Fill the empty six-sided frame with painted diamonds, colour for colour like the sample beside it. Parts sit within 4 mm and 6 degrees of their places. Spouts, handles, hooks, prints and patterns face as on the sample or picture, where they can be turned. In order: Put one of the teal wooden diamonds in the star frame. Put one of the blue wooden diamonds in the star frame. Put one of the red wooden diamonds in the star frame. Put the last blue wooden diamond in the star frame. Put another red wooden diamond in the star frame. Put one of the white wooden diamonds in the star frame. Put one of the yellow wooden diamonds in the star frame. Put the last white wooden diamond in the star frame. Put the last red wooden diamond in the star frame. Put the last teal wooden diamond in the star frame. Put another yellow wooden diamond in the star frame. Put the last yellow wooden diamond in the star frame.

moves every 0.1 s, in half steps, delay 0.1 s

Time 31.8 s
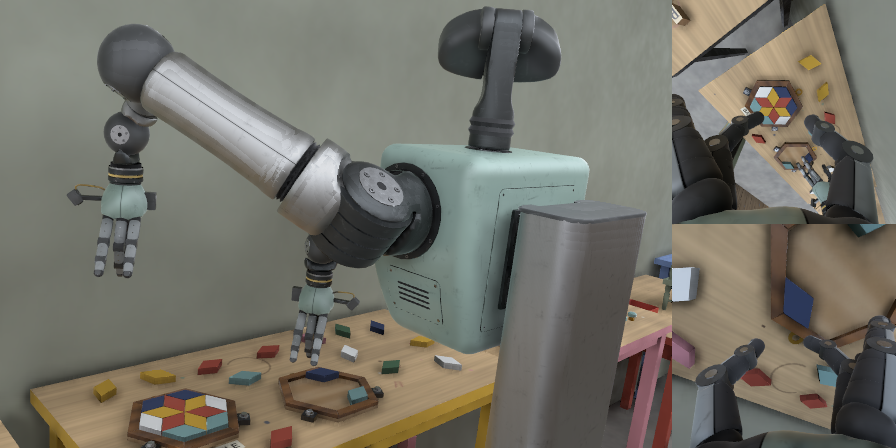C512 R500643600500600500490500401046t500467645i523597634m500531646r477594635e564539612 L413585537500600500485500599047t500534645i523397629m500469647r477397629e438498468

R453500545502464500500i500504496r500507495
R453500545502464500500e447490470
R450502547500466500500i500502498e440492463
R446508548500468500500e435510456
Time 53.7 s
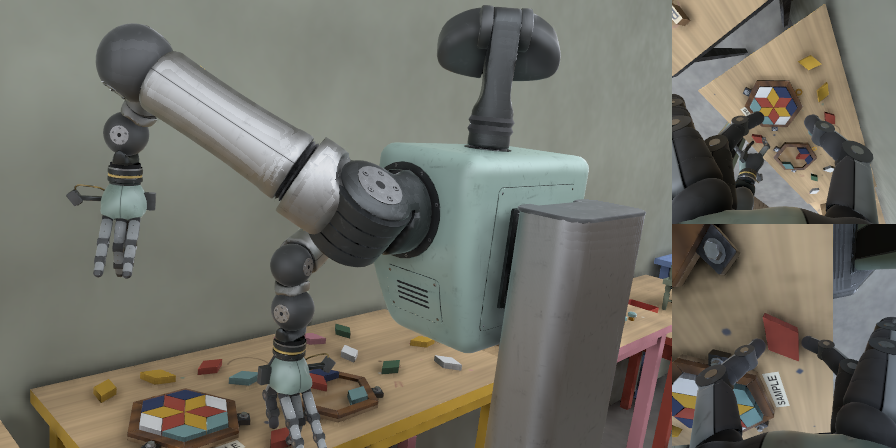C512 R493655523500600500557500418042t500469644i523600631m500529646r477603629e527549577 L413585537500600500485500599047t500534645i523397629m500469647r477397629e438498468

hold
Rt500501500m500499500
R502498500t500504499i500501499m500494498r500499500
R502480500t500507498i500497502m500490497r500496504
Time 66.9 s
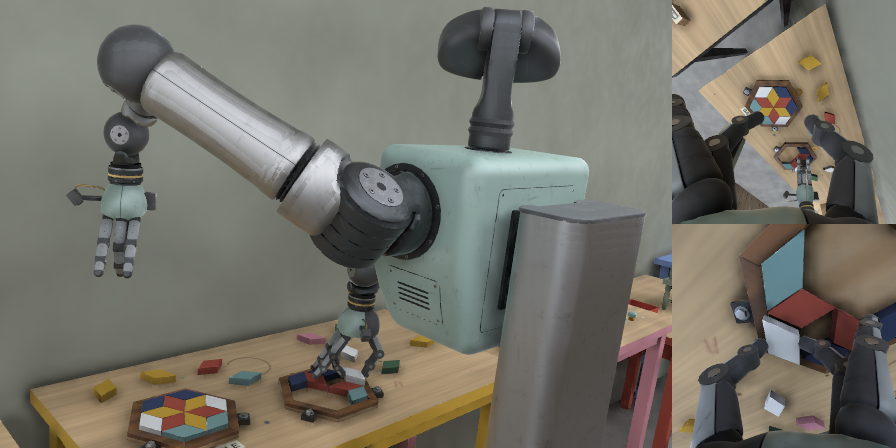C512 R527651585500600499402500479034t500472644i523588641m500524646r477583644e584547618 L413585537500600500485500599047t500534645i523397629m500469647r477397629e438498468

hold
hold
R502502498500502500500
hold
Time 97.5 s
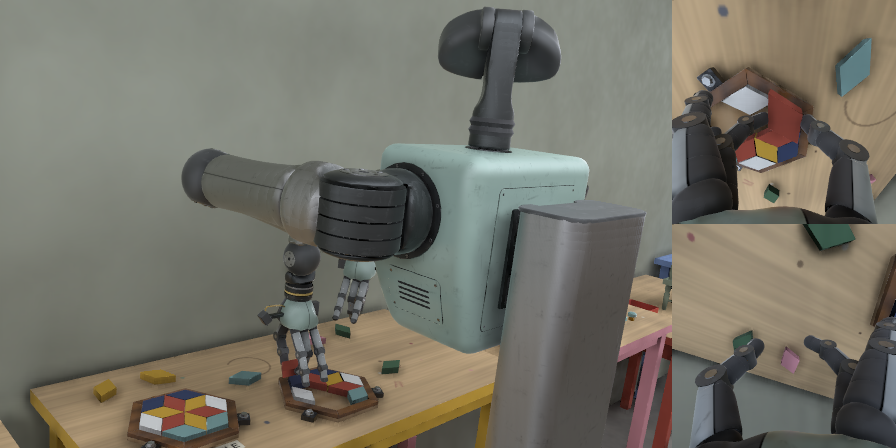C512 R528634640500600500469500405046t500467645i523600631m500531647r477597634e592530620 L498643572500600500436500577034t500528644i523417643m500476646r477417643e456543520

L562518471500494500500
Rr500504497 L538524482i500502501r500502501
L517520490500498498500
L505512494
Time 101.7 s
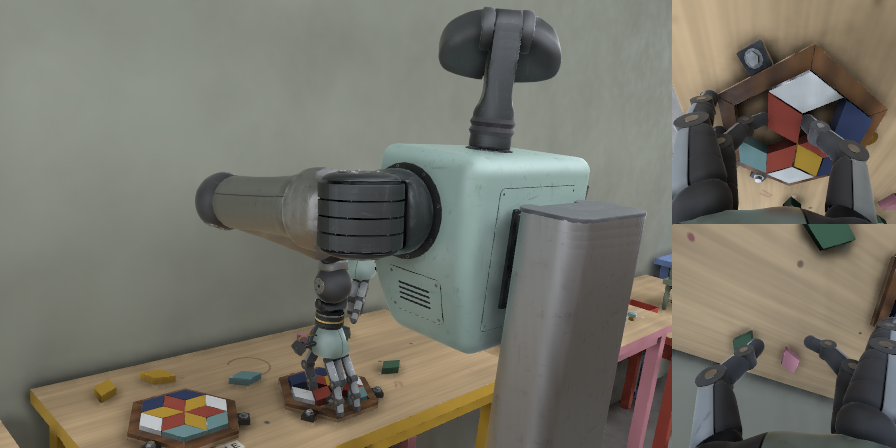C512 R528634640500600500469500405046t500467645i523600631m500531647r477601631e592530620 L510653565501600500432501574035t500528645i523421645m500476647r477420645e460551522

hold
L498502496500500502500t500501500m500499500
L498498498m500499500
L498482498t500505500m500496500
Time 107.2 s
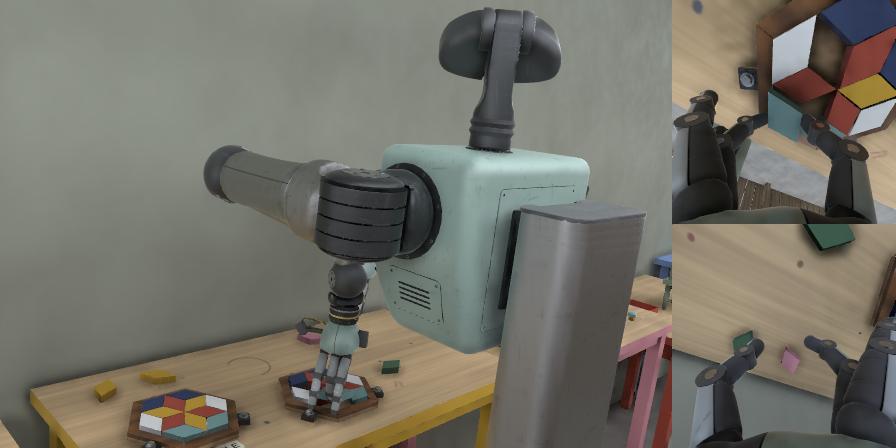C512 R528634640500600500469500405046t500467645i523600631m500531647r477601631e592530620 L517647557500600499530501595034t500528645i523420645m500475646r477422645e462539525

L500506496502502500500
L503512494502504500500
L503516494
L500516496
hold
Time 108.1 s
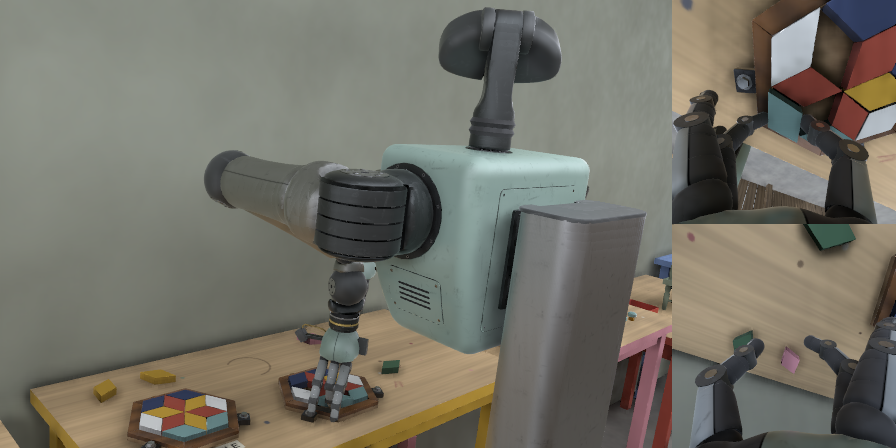C512 R528634640500600500469500405046t500467645i523600631m500531647r477601631e592530620 L517651557500600500532500595034t500528645i523420645m500475646r477422645e463542525

L498502502500498500500
L498504504
L498504502500498500500
L500504498
L500504496
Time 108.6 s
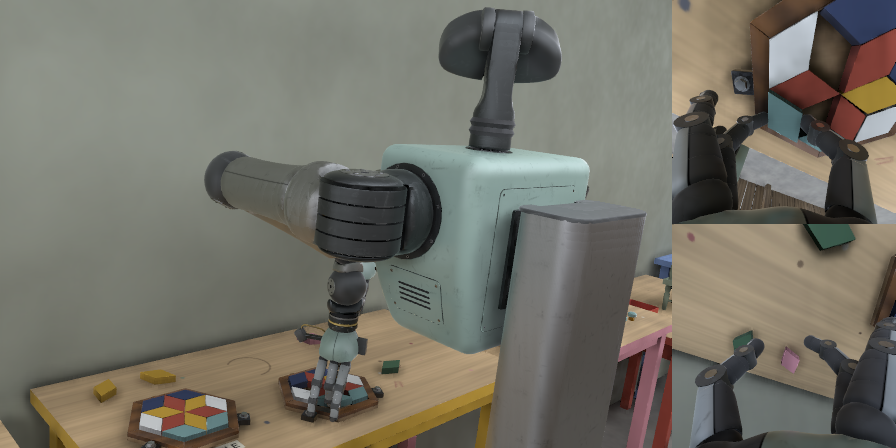C512 R528634640500600500469500405046t500467645i523600631m500531647r477601631e592530620 L517651558500600500530500595034t500528645i523420645m500475646r477422645e463542526

L500506496
hold
hold
hold
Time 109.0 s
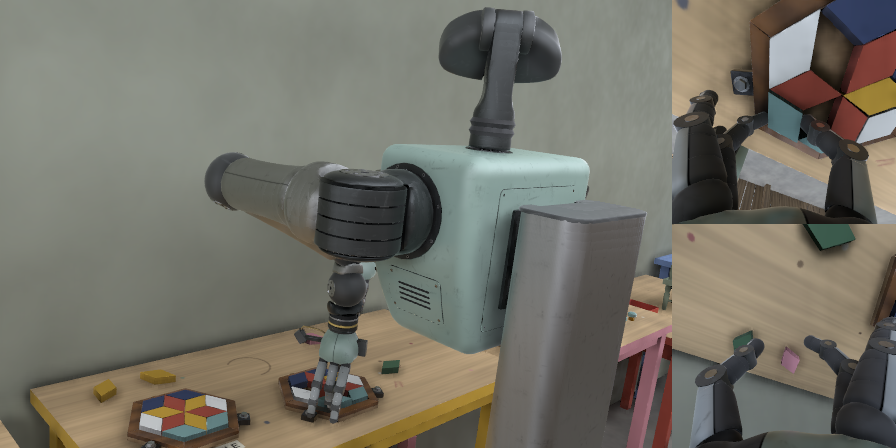C512 R528634640500600500469500405046t500467645i523600631m500531647r477601631e592530620 L517652557500600500530500595034t500528645i523420645m500476646r477422645e463543526

L500502498
hold
hold
L498502496t500496499m500507498
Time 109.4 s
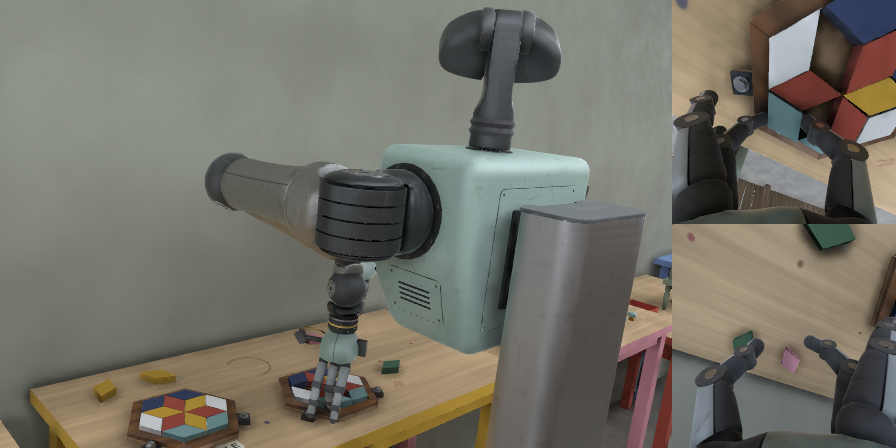C512 R528634640500600500469500405046t500467645i523600631m500531647r477601631e592530620 L517652557500600500530500595034t500528645i523420645m500475646r477422645e463543526

L498504496t500499500m500502500
Lt500501500m500499500
L499502494
Lm500498500
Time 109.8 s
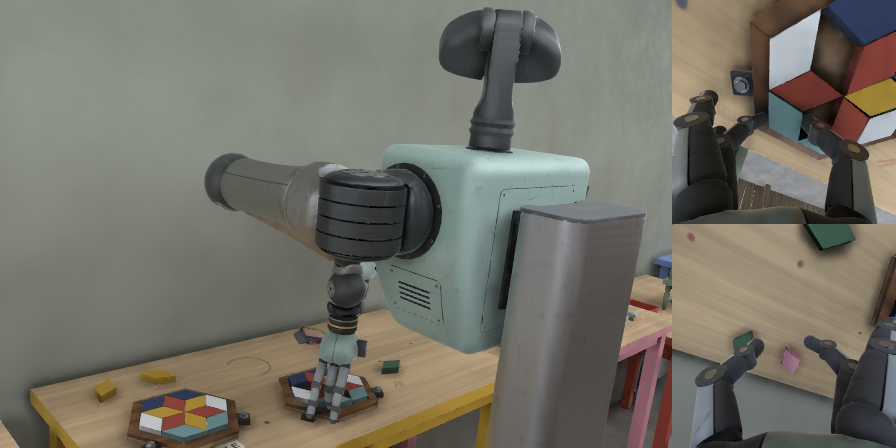C512 R528634640500600500469500405046t500467645i523600631m500531647r477601631e592530620 L517652557500600500530500595036t500529645i523420645m500475646r477422645e463543525

L498496496t500501500e502486502
L496478496t500502500m500496500
L488462497500498500500t500504499m500495500
L456460497500488500500t500503500i500495497r500494497
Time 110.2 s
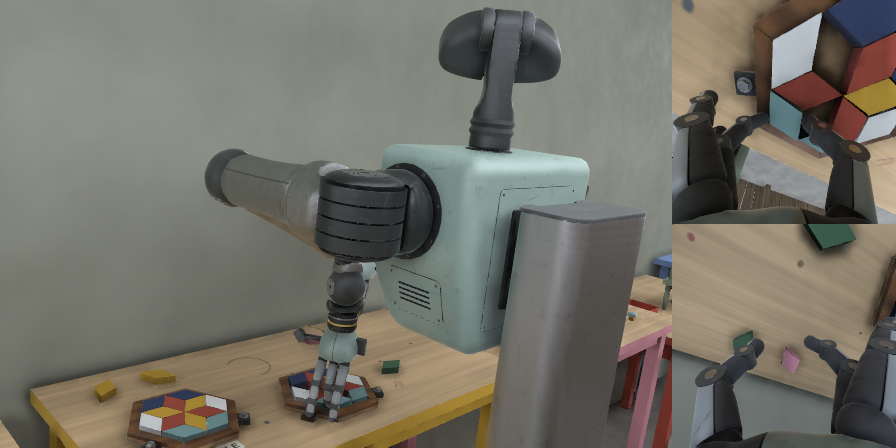C512 R528634640500600500469500405046t500467645i523600631m500531647r477601631e592530620 L516649557500600500530500595040t500531645i523420645m500473646r477422645e462538525

L420466497500478500500i500487492r500486492
L398480498500470500500i500486492m500498500r500486492
L394494496500466500500i500485490r500487491
L398500496500464500500i500489491r500488491
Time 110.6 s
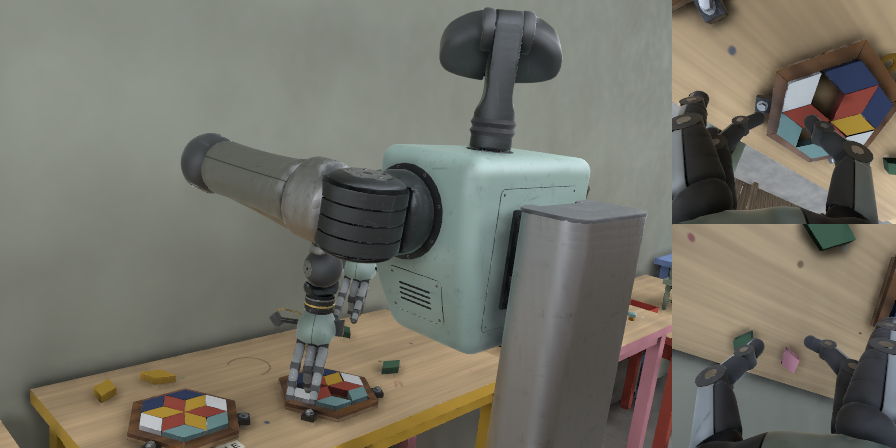C512 R528634640500600500469500405046t500467645i523600631m500531647r477601631e592530620 L498643557500600500512500599046t500533645i523407637m500469646r477409638e449534513

L404500497500464500500i500495495r500490493
L408502497500464500500i500493494
L414502498502464500500r500497498
L416502496500464502500
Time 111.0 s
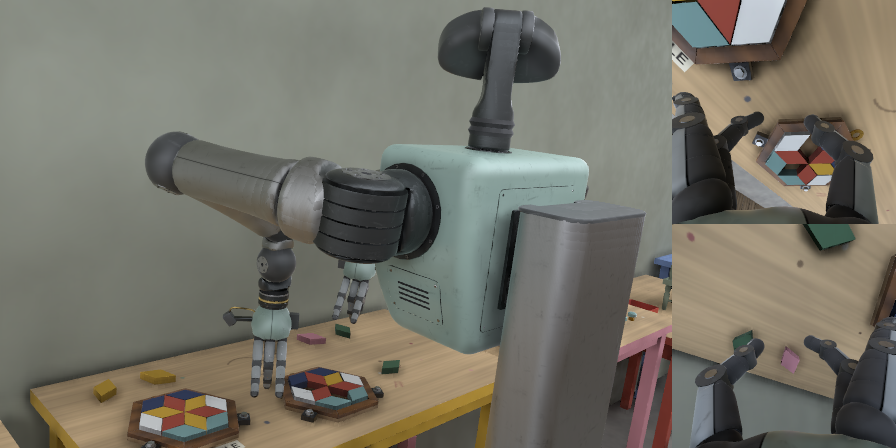C512 R528634640500600500469500405046t500467645i523600631m500531647r477601631e592530620 L477643557500600500485500599047t500533645i523401633m500469646r477399630e441535502

L416502496500462502500i500498498
L418502497500462500500e481494470
L418500497500464500500
L418500499502464502500
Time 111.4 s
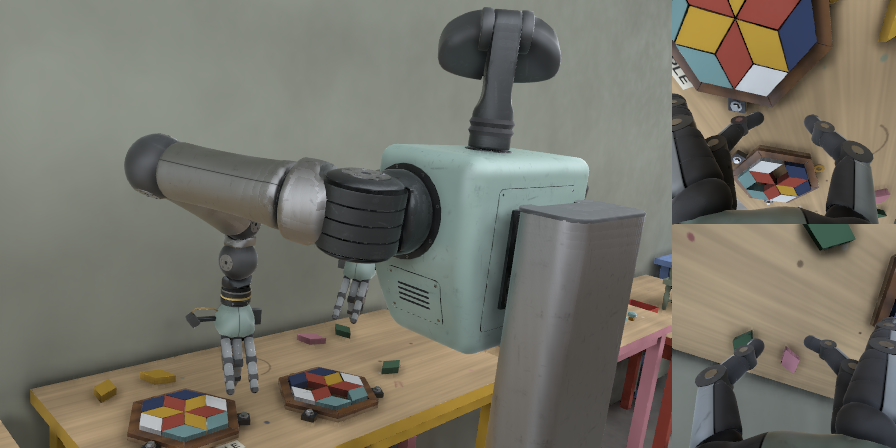C512 R528634640500600500469500405046t500467645i523600631m500531647r477601631e592530620 L458643557501600500458501591047t500533645i523398630m500469646r477398629e437534495

L418502497500462502500
L418500497500462500500
L416500498502464500500
L412502498502464500500
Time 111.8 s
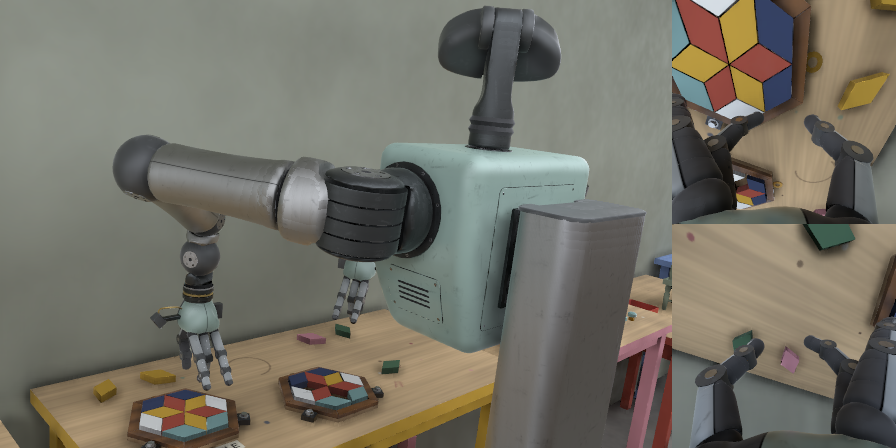C512 R528634640500600500469500405046t500467645i523600631m500531647r477601631e592530620 L440642557500600500434500575047t500533645i523398629m500469646r477398629e434536491

L408502497500464502500
L401502499500464502500
L400502499500466500500
L400508497500470500500
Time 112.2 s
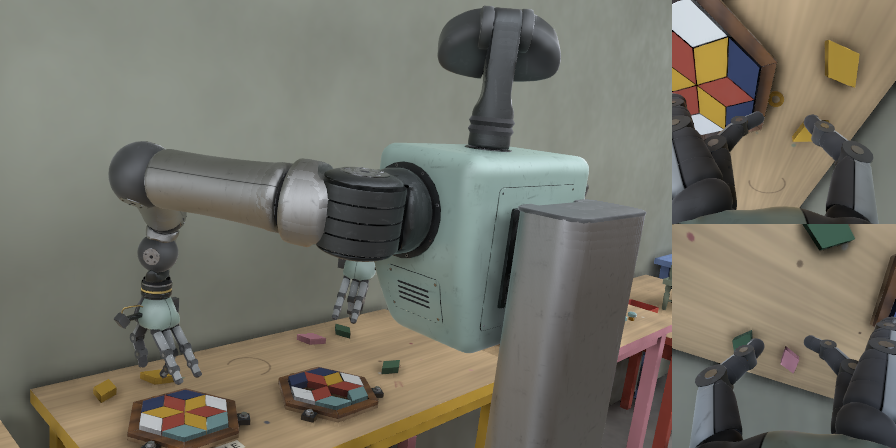C512 R528634640500600500469500405046t500467645i523600631m500531647r477601631e592530620 L418643557500600500416500554047t500533645i523398629m500469646r477398629e435539492

L414514498500476502500
L440524499502484502500
L470530499502492502500
L488522497
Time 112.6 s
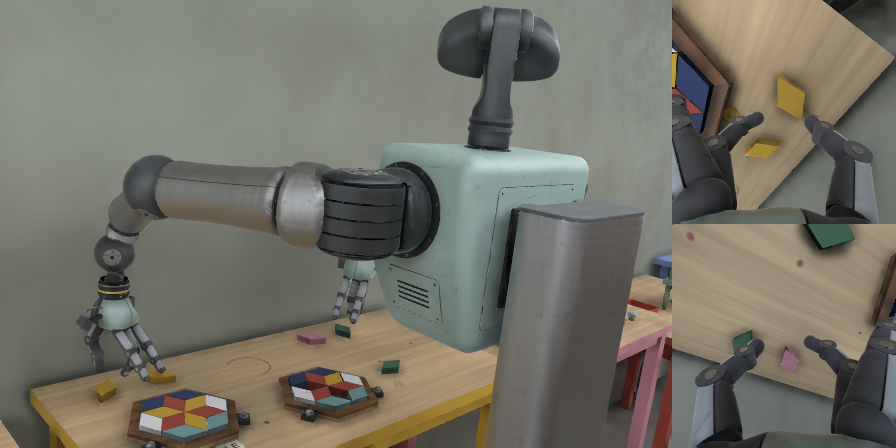C512 R528634640500600500469500405046t500467645i523600631m500531647r477601631e592530620 L401647557501600500408501540047t500533645i523398629m500469646r477398629e439546499

L498510496
hold
hold
L502500498
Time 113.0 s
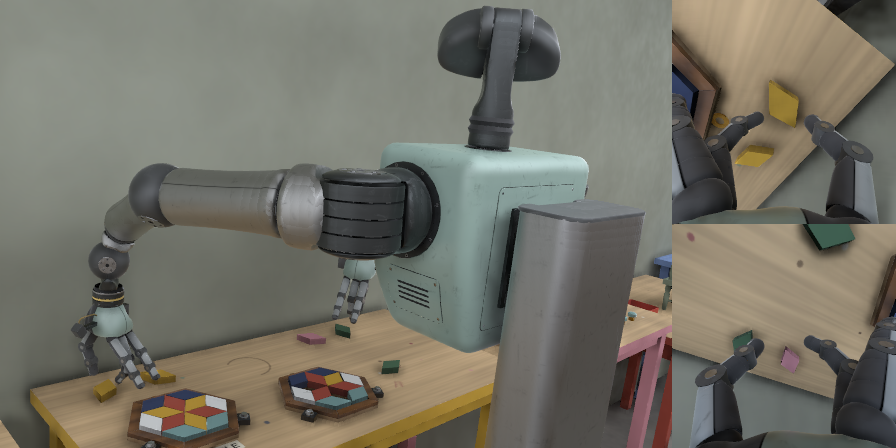C512 R528634640500600500469500405046t500467645i523600631m500531647r477601631e592530620 L400649556500600500408500539047t500533645i523398629m500469646r477398629e439547499

hold
L504498498
L510484497
L523470497
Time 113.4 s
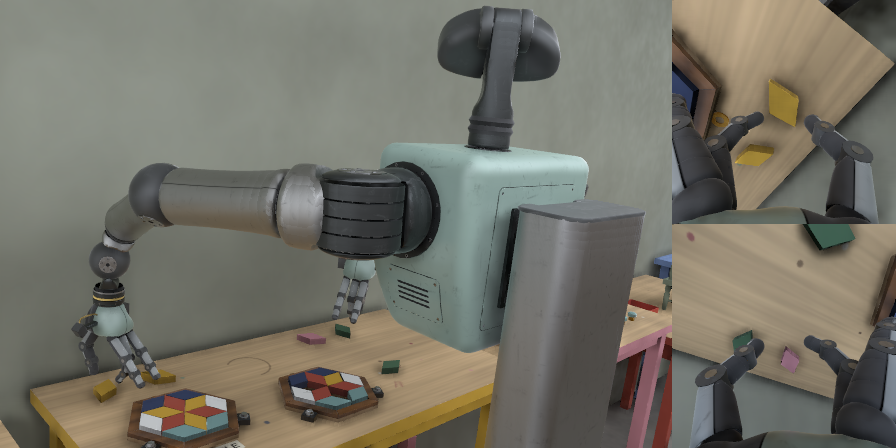C512 R528634640500600500469500405046t500467645i523600631m500531647r477601631e592530620 L401647557500600500408500539047t500533645i523398629m500469646r477398629e439545499

L551472498
L583482499
L598490503e490480483
L604496504
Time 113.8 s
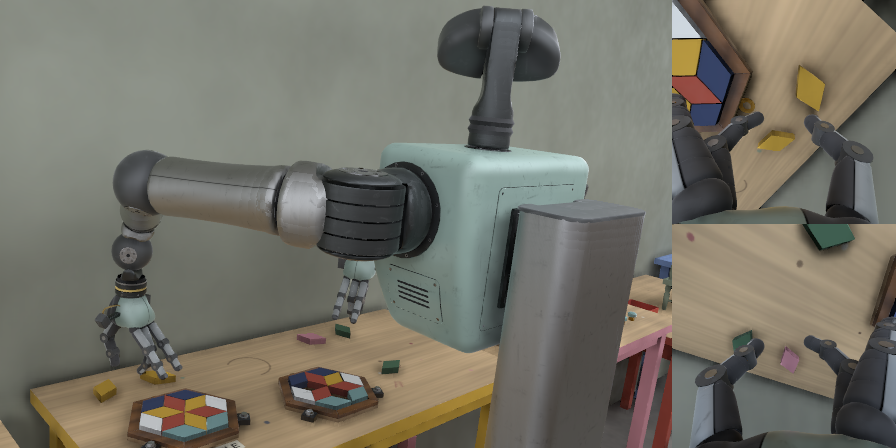C512 R528634640500600500469500405046t500467645i523600631m500531647r477601631e592530620 L417643557499600500408499539047t500533645i523398629m500469646r477398629e435540492

L606500504
L604502504
L604502504498498498500
L606502504
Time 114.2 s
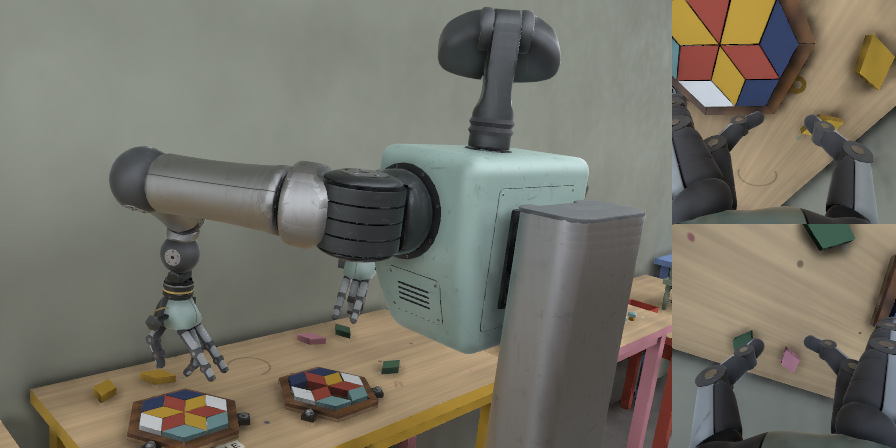C512 R528634640500600500469500405046t500467645i523600631m500531647r477601631e592530620 L440643559500600500408500539047t500533645i523398629m500469646r477398629e435540492

L604502504500500500500
L604502504
L604500506e520504537
Re492494499 L602502504e521500541
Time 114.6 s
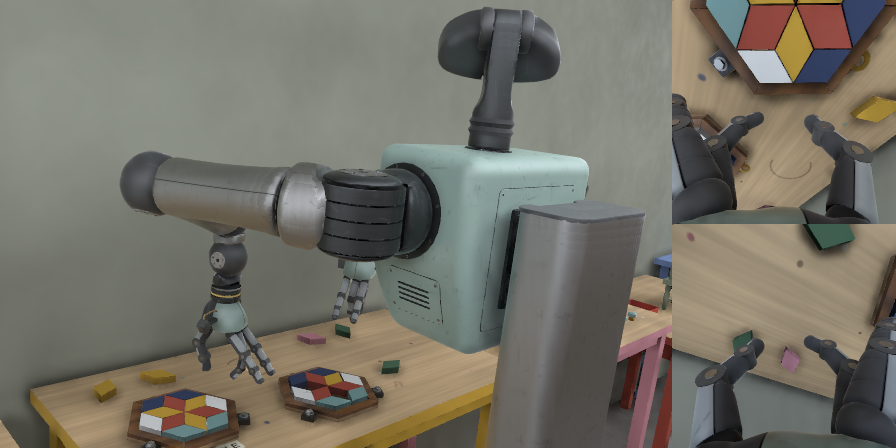C512 R528634640500600500469500405046t500467645i523600631m500531647r477601631e592530620 L463643560500600500408500539047t500533645i523398629m500469646r477398629e438542498

L602502504
L604502504
L602502504e540490557
L602500504500498500500e547482562
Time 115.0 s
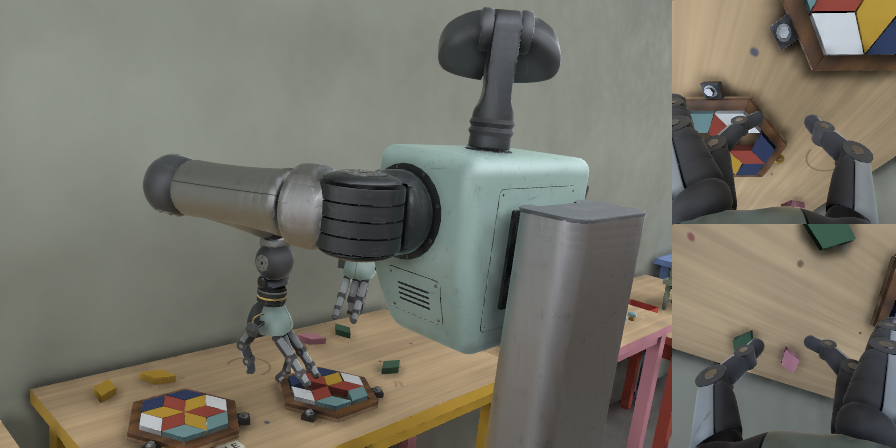C512 R528634640500600500469500405046t500467645i523600631m500531647r477601631e592529620 L486643562500600500408500538047t500533645i523398629m500469646r477398629e445542509

L604500504
L606502504
Re494502499 L602502504e560488557
L600500503e566482558
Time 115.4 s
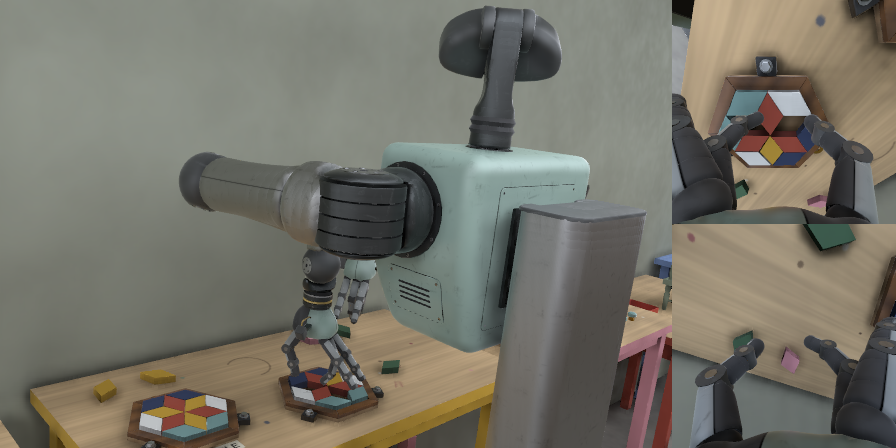C512 R528634640500600500469500405046t500467645i523600631m500531647r477601631e592529620 L509643563500600500407500538047t500533645i523398629m500469646r477398629e457541521

L594504503e563498548
L584508502e558510541
L558512501
L536518500
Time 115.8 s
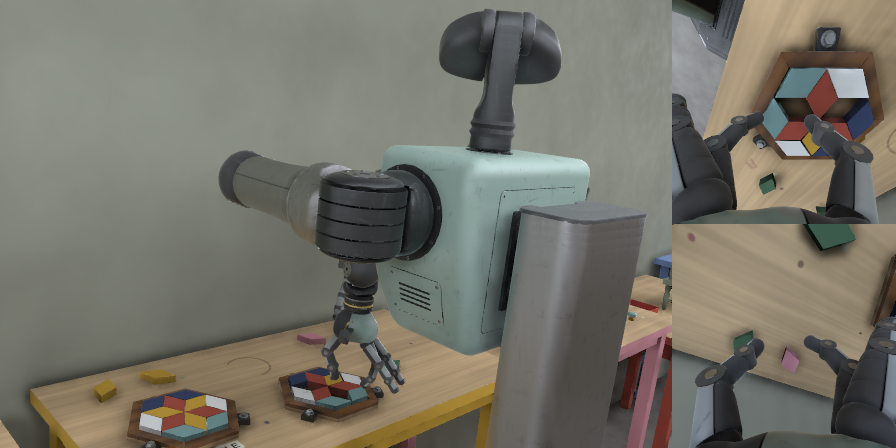C512 R528634640500600500469500405046t500467645i523600631m500531647r477601631e592530620 L527644564500600500407500538047t500533645i523398629m500469646r477398629e470542530

L514514500
L504508496
hold
hold
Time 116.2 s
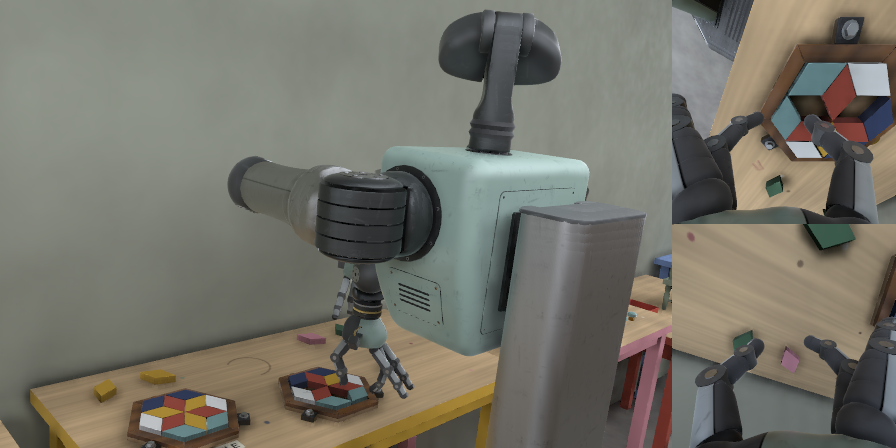C512 R528634640500600500469500405046t500467645i523600631m500531647r477601631e592530619 L529646564500600500407500538047t500533645i523398629m500469646r477398629e472544531

hold
L498504498497500490500
L498506498492500479500
L496506498491500475500
L496508498491500477500
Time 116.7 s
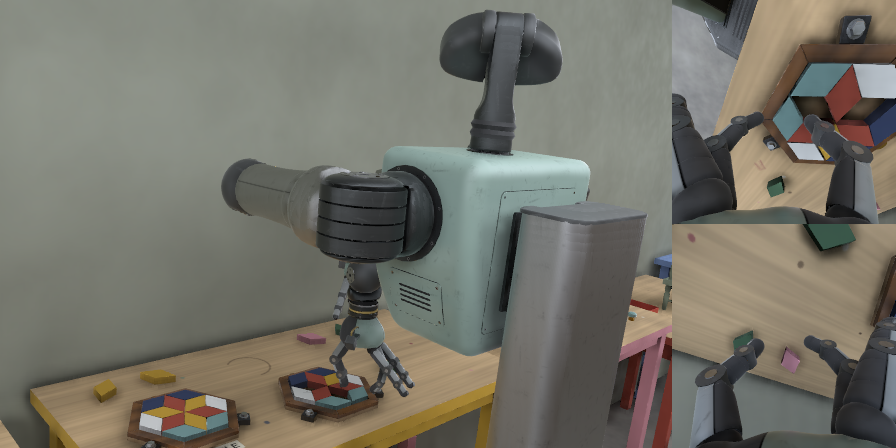C512 R528634640500600500469500405046t500467645i523600631m500531647r477601631e592530619 L529647564510599496408511538047t500533645i523398629m500469646r477398629e466547528

L498516496494500485500
L500522496
L502518496
L502510498
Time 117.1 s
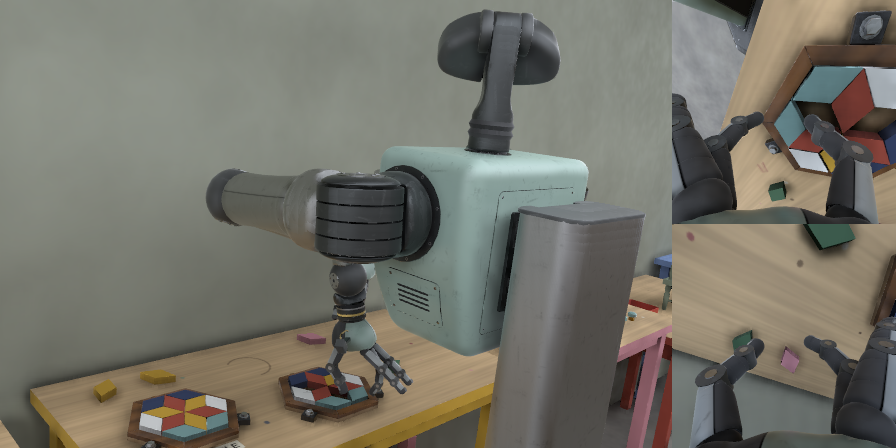C512 R528634640500600500469500405046t500467645i523600631m500531647r477601631e592530620 L529650564519598492409520537047t500533645i523398629m500469646r477398629e464550526

L502504498
L502502498
L504502498
L506502499
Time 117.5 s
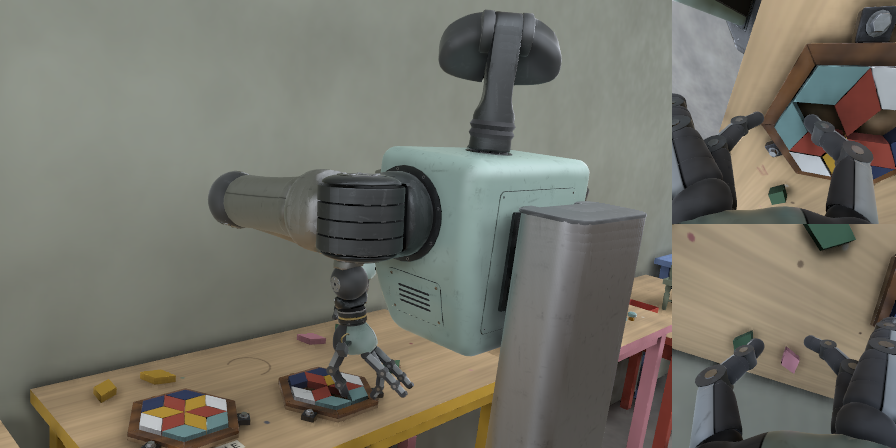C512 R528634640500600500469500405046t500467645i523600631m500531647r477601631e592530620 L529651564519598492409520537047t500533645i523398629m500469646r477398629e465551526

L506500499
L504500498
hold
hold
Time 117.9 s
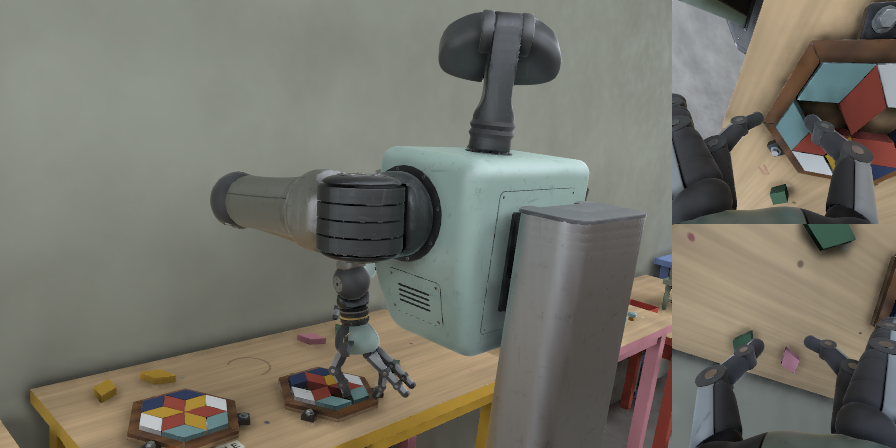C512 R528634640500600500469500405046t500467645i523600631m500531647r477601631e592530620 L530651565519598492409520537047t500534645i523398629m500469646r477398629e466551527

L500498496
L498494496
L496488498t500499500
L498482498502500502500
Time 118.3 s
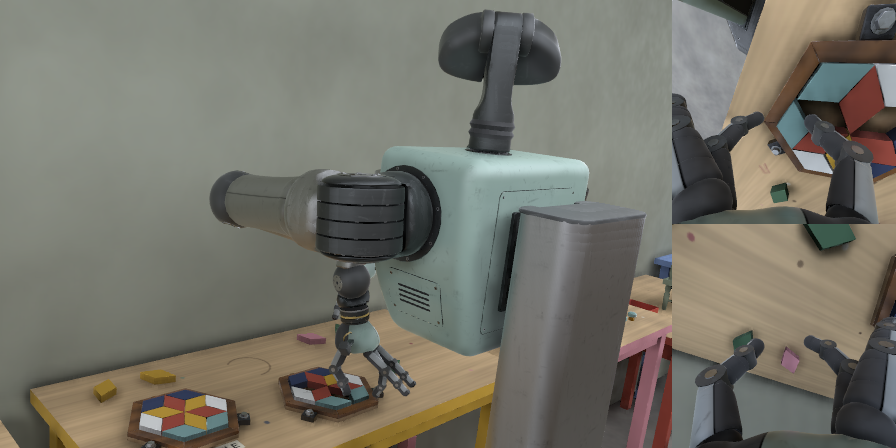C512 R528634640500600500469500405046t500467645i523600631m500531647r477601631e592530620 L530649564519598492409520537047t500533645i523398629m500469646r477398629e465550526

L500484496505500511500
L502490496508500519500
L502492496509500523500
L502494496509500523500
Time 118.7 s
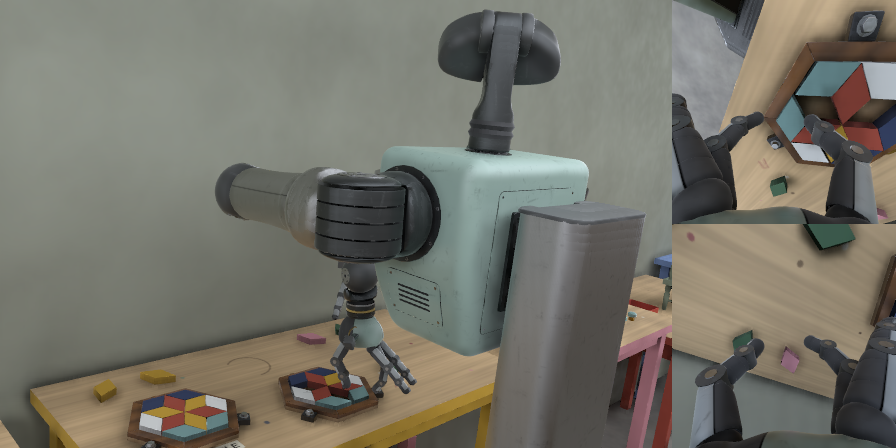C512 R528634640500600500469500405046t500467645i523600631m500531647r477601631e592530620 L530646564507600497408507537047t500533645i523398629m500469646r477398629e469546530

L502498496506500515500
hold
hold
hold
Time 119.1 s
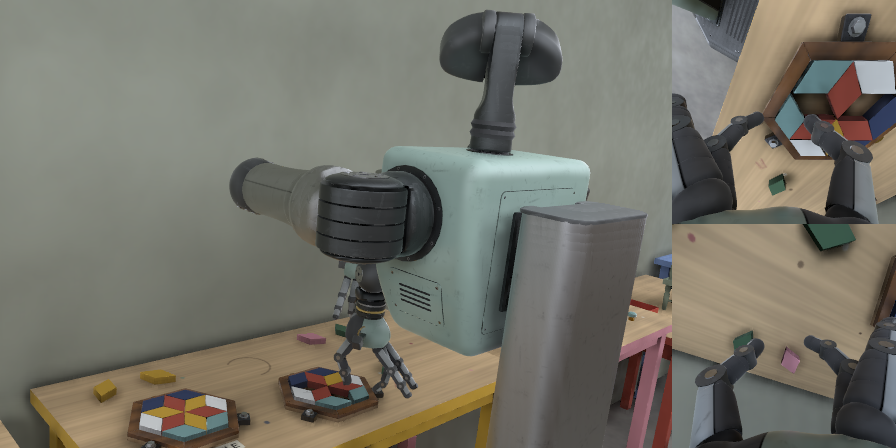C512 R528634640500600500469500405046t500467645i523600631m500531647r477601631e592530619 L530646564500600500407500538047t500533645i523398629m500469646r477398629e472545531

hold
hold
hold
L502502496
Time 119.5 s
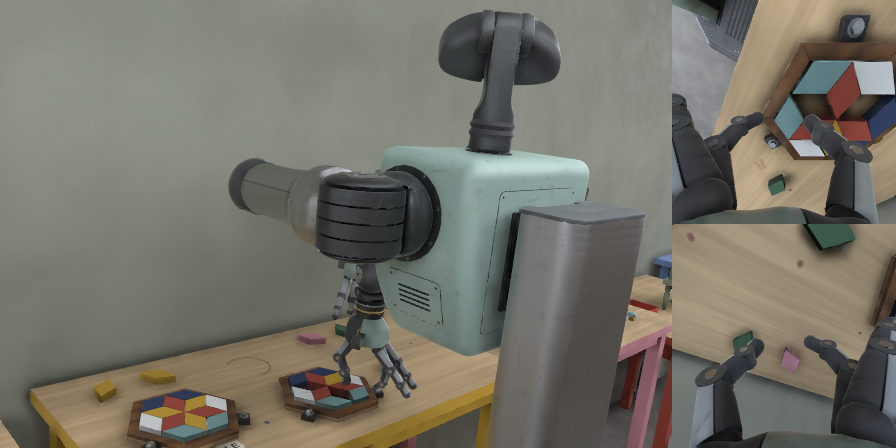C512 R528634640500600500469500405046t500467645i523600631m500531647r477601631e592530620 L530646564500600500407500538047t500533645i523398629m500469646r477398629e472545531

hold
hold
hold
L490490497
L476480497
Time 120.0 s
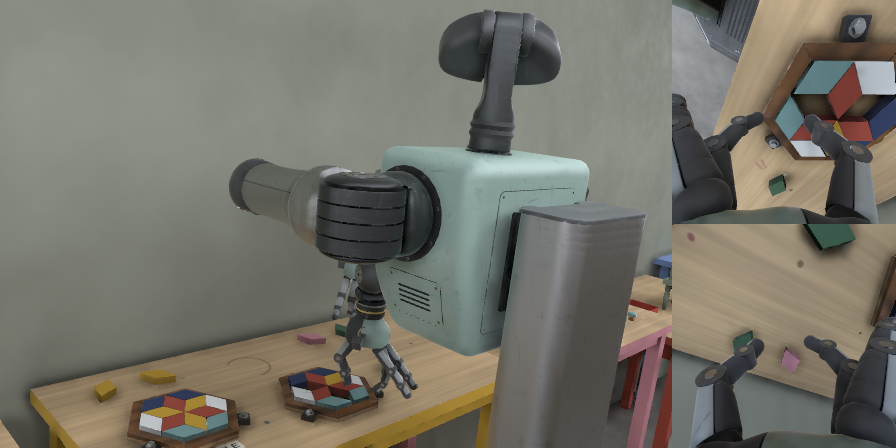C512 R528634640500600500469500405046t500467645i523600631m500531647r477601631e592530619 L530646564500600500407500538047t500533645i523398629m500469646r477398629e472544531

L444484494
L414496492
L396500490e435478456
L394502490
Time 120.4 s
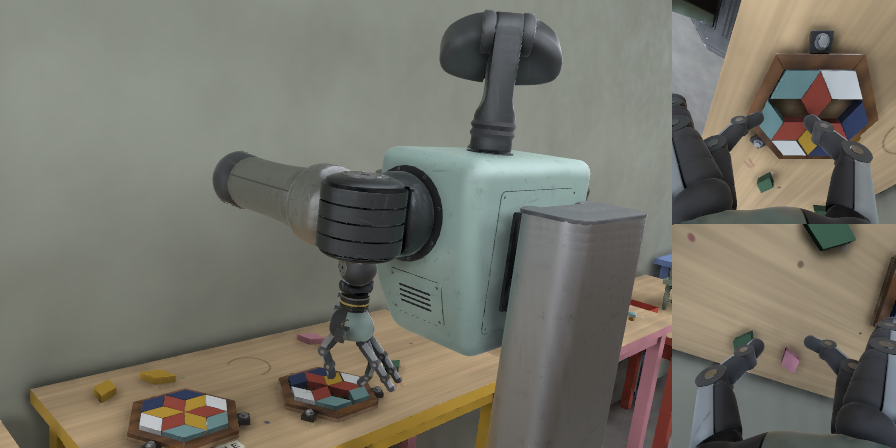C512 R528634640500600500469500405046t500467645i523600631m500531647r477601631e592529620 L516643563500600500407500538047t500533645i523398629m500469646r477398629e460540523

L396502490
L396502490
L396500492
L396500492
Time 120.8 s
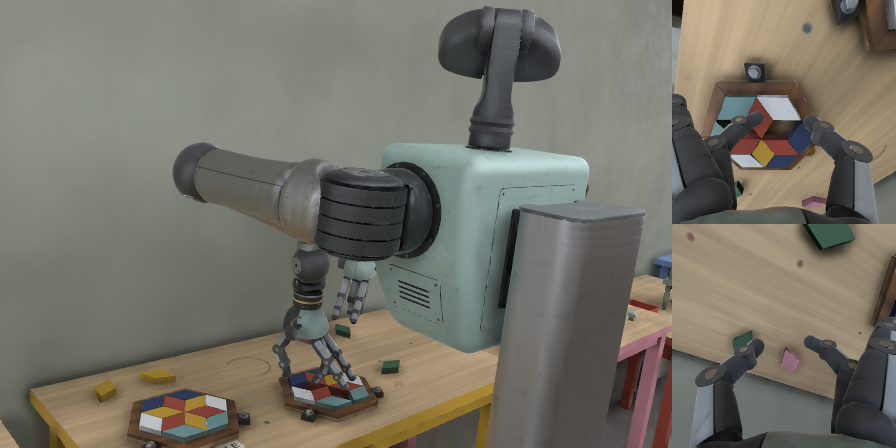C512 R528634640500600500469500405046t500467645i523600631m500531647r477601631e592529620 L493643562500600500407500538047t500533645i523398629m500469646r477398629e448538512

L394500490
L394500492500502500500
L396502492e476484463
L396502490
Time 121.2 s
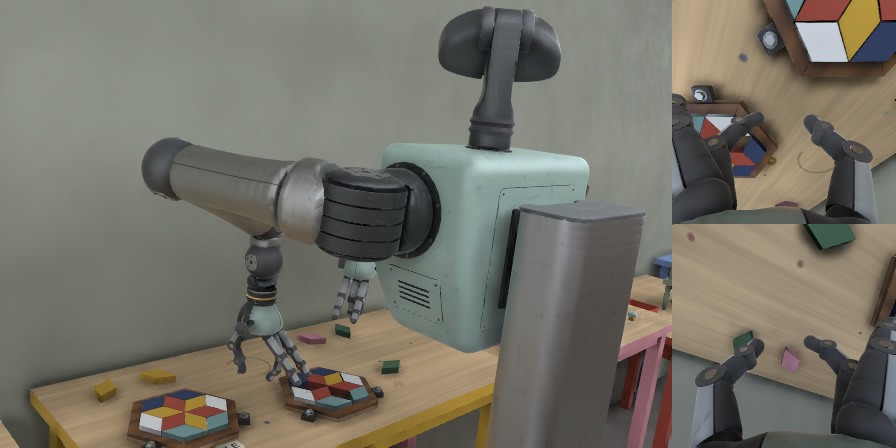C512 R528634640500600500469500405046t500467645i523600631m500531647r477601631e592529620 L469643561501600500408501539047t500533645i523398629m500469646r477398629e440535501

L396500492
L396500492
L394502490
L396502490
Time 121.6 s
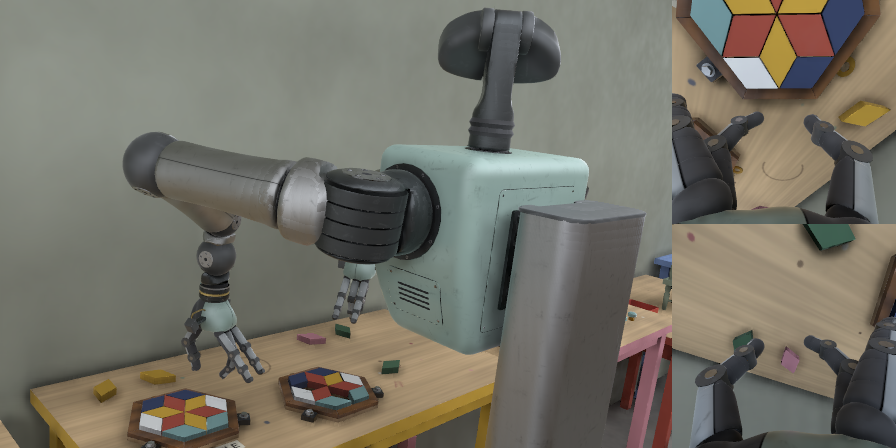C512 R528634640500600500469500405046t500467645i523600631m500531647r477601631e592529620 L446643559500600500408501539047t500533645i523398629m500469646r477398629e436535495

L396500492
L398500492
L398502492e507500513
L398504492e508516519
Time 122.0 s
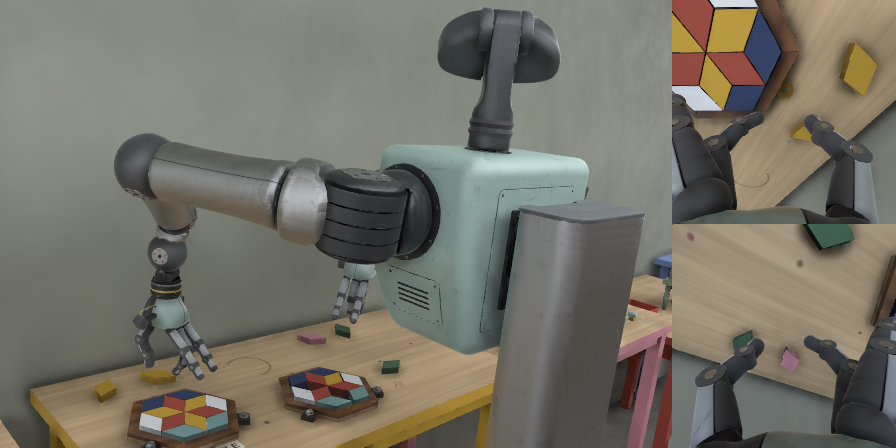C512 R528634640500600500469500405046t500467645i523600631m500531647r477601631e592529620 L423643558501600500408501539047t500533645i523398629m500469646r477398629e436535494

L406508493e509532523
L420518493
L446524496
L472528497
